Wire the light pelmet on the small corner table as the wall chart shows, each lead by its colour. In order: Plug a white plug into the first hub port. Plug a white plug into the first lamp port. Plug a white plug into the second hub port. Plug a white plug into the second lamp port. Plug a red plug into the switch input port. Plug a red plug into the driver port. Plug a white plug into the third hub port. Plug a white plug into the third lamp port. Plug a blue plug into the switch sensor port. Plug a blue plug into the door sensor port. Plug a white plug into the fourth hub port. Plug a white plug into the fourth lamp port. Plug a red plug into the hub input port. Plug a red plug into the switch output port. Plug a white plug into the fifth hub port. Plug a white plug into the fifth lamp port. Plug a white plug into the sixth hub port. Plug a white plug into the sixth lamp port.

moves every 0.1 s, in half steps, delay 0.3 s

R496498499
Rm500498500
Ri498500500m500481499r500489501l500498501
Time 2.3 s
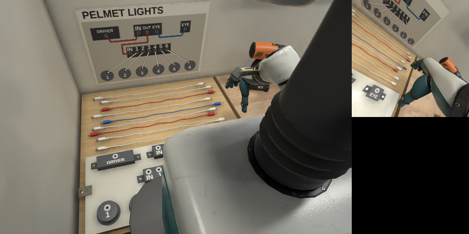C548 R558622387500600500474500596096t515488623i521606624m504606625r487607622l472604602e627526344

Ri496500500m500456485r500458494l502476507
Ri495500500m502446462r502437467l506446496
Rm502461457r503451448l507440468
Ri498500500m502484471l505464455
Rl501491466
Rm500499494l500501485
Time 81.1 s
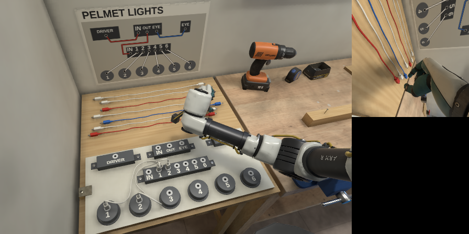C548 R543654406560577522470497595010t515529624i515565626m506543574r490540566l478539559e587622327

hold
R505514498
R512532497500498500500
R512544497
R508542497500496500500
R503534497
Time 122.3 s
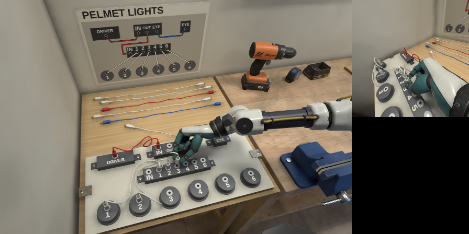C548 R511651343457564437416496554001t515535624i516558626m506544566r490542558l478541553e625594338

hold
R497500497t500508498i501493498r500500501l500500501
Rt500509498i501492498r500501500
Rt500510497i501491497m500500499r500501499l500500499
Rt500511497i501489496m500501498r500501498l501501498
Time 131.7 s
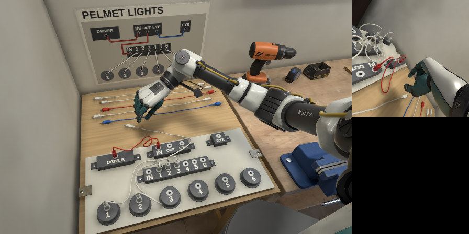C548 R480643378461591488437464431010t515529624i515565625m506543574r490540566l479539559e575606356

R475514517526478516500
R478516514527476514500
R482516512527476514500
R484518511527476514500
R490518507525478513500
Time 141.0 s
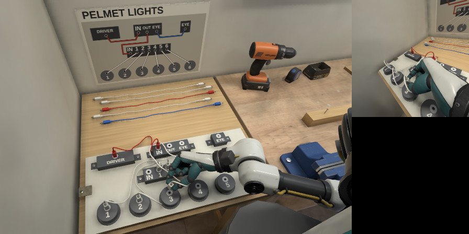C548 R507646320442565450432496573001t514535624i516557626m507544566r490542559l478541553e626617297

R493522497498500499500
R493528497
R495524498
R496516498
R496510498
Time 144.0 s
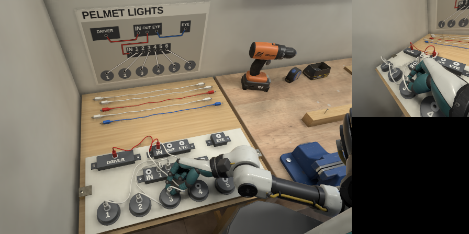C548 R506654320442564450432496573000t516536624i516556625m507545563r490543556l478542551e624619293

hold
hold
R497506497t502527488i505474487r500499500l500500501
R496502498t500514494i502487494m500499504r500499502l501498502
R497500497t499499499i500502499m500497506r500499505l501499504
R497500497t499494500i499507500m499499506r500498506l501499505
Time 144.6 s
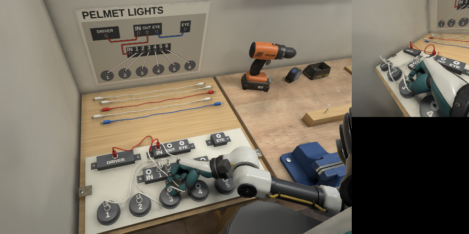C548 R506655320442564450432496573000t516536624i516556625m507545563r490543556l478542551e624619293

R497498497t499493501i499508501r500499504
Rt499493501m500500502
Ri499502500m500500502r500500502l500500502
Rm500500502r500500502
Ri500499500m500500502r500500502l500500502
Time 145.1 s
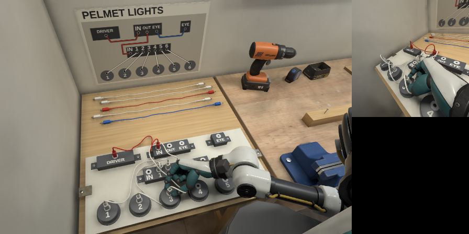C548 R506655320443565450432497573007t515531624i515563625m506543570r490541562l479540556e624619293

Rm500500502r500500502
hold
R496500500m500501501r500499501l501499501
R494502499
Rt499500500
Rt500501500
R498498499
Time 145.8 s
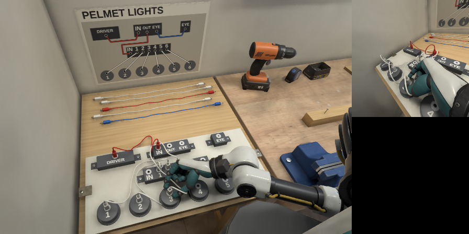C548 R506655320443564450432497573011t515528625i515564626m506543574r490540566l479539560e623619293

Rt500501500
R503492503
R512476512502502501500
R521460521505506504500
R527444528509514509500
R527440528514522513500
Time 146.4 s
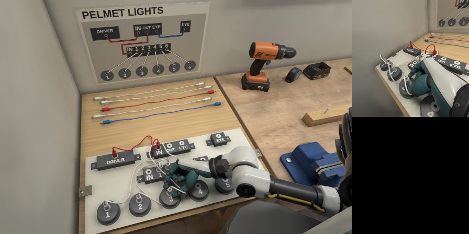C548 R506655320442564450432497573010t515529625i515564626m506544574r490540566l479539560e624619294

R522450525517530510500
R516466523520534505500
R510478526519534497500
R509484535519532491500
R513484545519532487500
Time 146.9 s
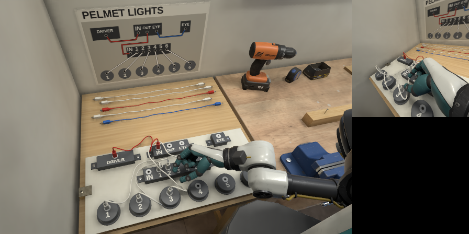C548 R513643328432564464443486581010t515529624i515564626m506544574r490540566l479539560e633610296

R523488552519530482500
R536494556518524475500
R545502560516520470500
R546506564517518466500
R541512569517516466500
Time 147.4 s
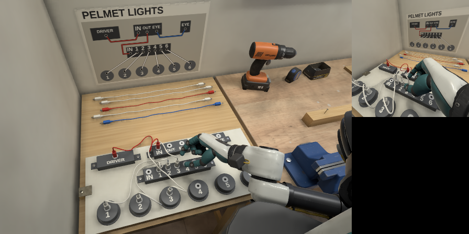C548 R518639340434575497467474591010t515529625i515564626m506544574r490540566l479539560e633610293

R532520569518514464500
R525526571516512464500
R520528573515510461500
R517526575514508460500
R515526579512508459500
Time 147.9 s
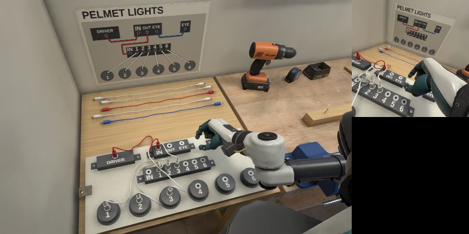C548 R529642356454588514471471591010t515529625i515564626m506544574r490540566l479539560e637599318

R517524580511506461500
R515520579511504461500
R516518582509504460500
R515516584507504459500
R517512584507502459500
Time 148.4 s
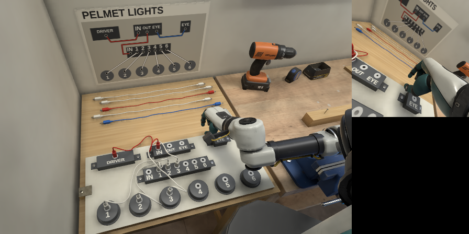C548 R536650377489596527467471590010t515529625i515564626m506544574r490540566l479539560e628597337

R519510585505502459500
R522508587505502459500
R523506585503502460500
R524502583502500461500
R524500574501500463500
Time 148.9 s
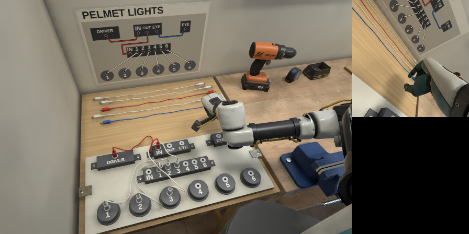C548 R542654397520593531461478589010t515529625i515564626m506544574r490540566l479539560e620599343

R522498564501500468500
R517498549501500474500
R511496534502500481500
R507496519501500487500
R503496508501500494500
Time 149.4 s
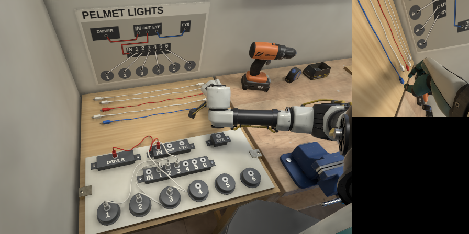C548 R550655418550581532456492590010t515529625i515564626m506544574r490540566l479539560e608606346

hold
hold
hold
hold
R504514502500508500500
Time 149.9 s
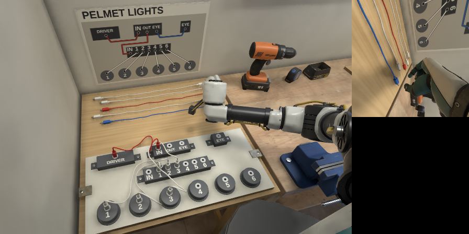C548 R552654422556576532456495590010t515529625i515564626m506544574r490540566l479539560e605607346

R506532505500516500500
R506546505500518500500
R504544502501512498500
R501534498
R499522497
R498510499
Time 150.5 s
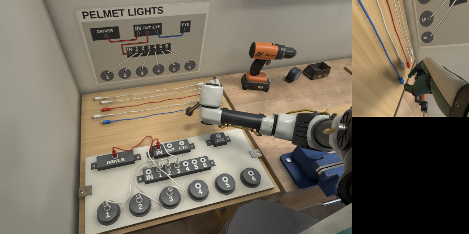C548 R553661423559576526464496593010t515529625i515564626m506544574r490540566l479539560e600612343

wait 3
Rt501500500
hold
R501496498
hold
R501496498
hold
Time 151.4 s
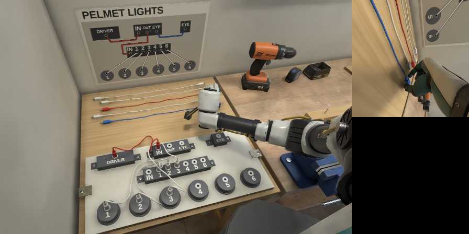C548 R553666423560576526465496594010t515529624i515564626m506544574r490540566l479539560e597616340

hold
hold
R501498498t500505500i501494500
R501500498
Rt500505500i501493500
Rt500505500i500493500
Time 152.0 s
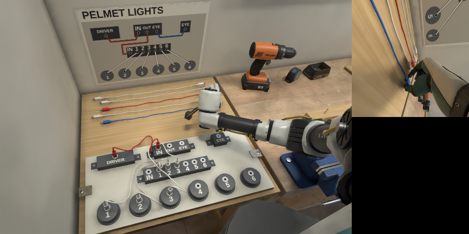C548 R554666423560576526465496594009t515530624i515564626m506544574r490540566l479539560e597616340

R500498500t501502499i500498499
Rt501505498i501494497r500500499l500500499
Rt502510497i502490496m500500497r500500497l500500498
Rt502508498i501493498l501500497
Rt502506499i501495499m500500497r500500497
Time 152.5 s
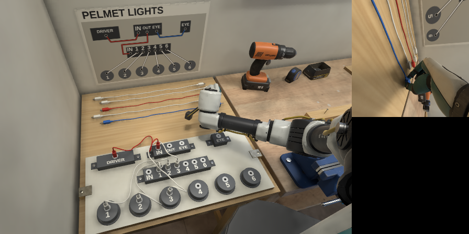C548 R554666423560576526465496594002t514533625i516557626m506544574r490540566l479539560e597616340

R498486499m500500497r500500497l500500497
R499464502497500501500m500500497
R497444497489498500500m500500497r500501498l500501498
R495436478477494496500i501494498
R491444457468492492500t500506498r500501499l500501499
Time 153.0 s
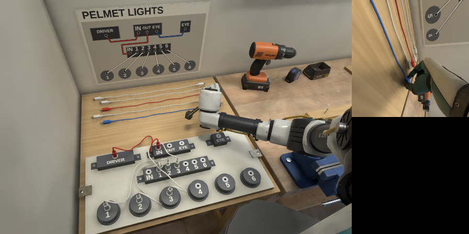C548 R554663423559576525465496594002t515534625i516557626m507544569r490540561l479539555e598614342

R490460445462492492500t501507498i501493497m500500499r500501498l500501499
R488474438460492491500t501508497i501492497m500500498l500501499
R490480434460490491500t501510497i501491497m500500497r500501498l500501498
R491484432460490491500t501511497i501490497r499501498
R490486430459490493500i501488496m500501498l500501498
